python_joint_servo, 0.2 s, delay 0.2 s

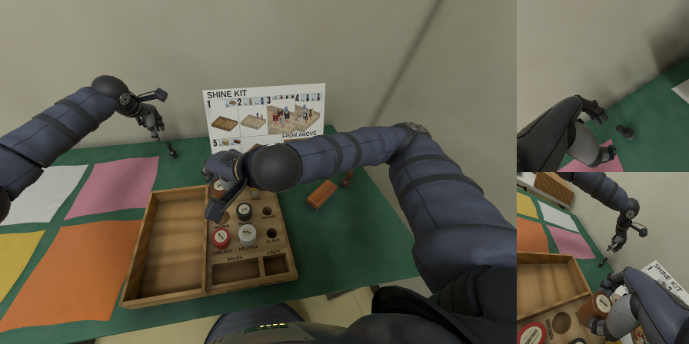R joints 80 32 -78 137 41 -81 68, 413 17 175, 20 14 -97, 79 57 24, 42, tips 15 15 124, 24 72 125, 6 72 125, -10 43 56, -22 42 51. L joints 83 33 -76 68 60 -67 37, 727 219 141, 0 0 -100, -100 0 0, 43, tips 15 -18 125, 24 -76 125, 6 -75 125, -10 -40 67, -21 -40 59. Torso joints 631. Base. Head -12 49. Camera 127 -16 540, 65 -14 -75, -21 -98 0
right.servo_j([1.391, 0.551, -1.366, 2.391, 0.723, -1.411, 1.183])
right.gripper.move(0.042)
right.move_thumb(0.015, 0.015, 0.124)
right.move_index(0.024, 0.072, 0.125)
right.move_middle(0.006, 0.072, 0.125)
right.move_ring(-0.010, 0.043, 0.056)
right.move_little(-0.022, 0.042, 0.051)
left.servo_j([1.452, 0.577, -1.331, 1.188, 1.042, -1.161, 0.643])
left.gripper.move(0.043)
left.move_thumb(0.015, -0.018, 0.125)
left.move_index(0.024, -0.076, 0.125)
left.move_middle(0.006, -0.075, 0.125)
left.move_ring(-0.010, -0.040, 0.067)
left.move_little(-0.021, -0.040, 0.059)
torso.move(0.631)
base.move(0.000, 0.000, 0.000)
head.move(-0.213, 0.849)

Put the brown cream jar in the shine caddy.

right.servo_j([1.265, 0.488, -1.485, 2.356, 0.502, -1.404, 1.229])
right.gripper.move(0.027)
right.move_thumb(0.016, 0.031, 0.122)
right.move_index(0.023, 0.065, 0.124)
right.move_middle(0.006, 0.065, 0.123)
right.move_little(-0.021, 0.042, 0.051)
left.servo_j([1.432, 0.521, -1.333, 1.088, 1.032, -1.114, 0.611])
left.move_index(0.024, -0.075, 0.126)
left.move_middle(0.006, -0.075, 0.126)
left.move_little(-0.021, -0.039, 0.059)
